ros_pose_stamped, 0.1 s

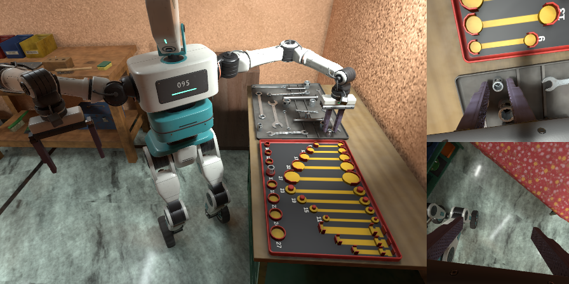R 299 -411 258, 0 0 -100, 0 -100 0, 128. L 356 600 50, 0 0 -100, -48 -88 0, 34. Base. Camera 1028 -267 787, -72 30 -63, 43 90 -5
right_pose: {position: {x: 0.2986, y: -0.4114, z: 0.2582}, orientation: {x: 1.000, y: 0.000, z: 0.001, w: 0.000}}
right_gripper: {position: 0.1280}
left_pose: {position: {x: 0.3561, y: 0.5999, z: 0.0499}, orientation: {x: 0.968, y: -0.250, z: -0.002, w: 0.000}}
left_gripper: {position: 0.0336}
base: {forward: 0.0000, left: 0.0000, turn_left: 0.000}

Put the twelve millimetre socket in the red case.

left_pose: {position: {x: 0.3557, y: 0.6003, z: 0.0387}, orientation: {x: 0.968, y: -0.250, z: -0.001, w: 0.000}}
base: {forward: -0.0002, left: 0.0000, turn_left: 0.000}
